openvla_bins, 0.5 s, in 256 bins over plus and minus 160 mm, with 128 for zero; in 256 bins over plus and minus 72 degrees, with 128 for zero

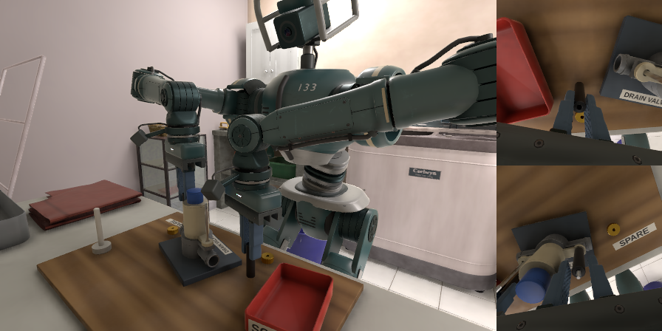R -133 68 582, 1 98 22, -55 -18 82, 25. L 5 151 488, 0 97 23, -54 -19 82, 15. Base. Camera 1125, 0 -97 -23

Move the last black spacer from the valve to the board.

128 128 128 128 128 128 0 128 128 128 128 128 128 0 128 128 128
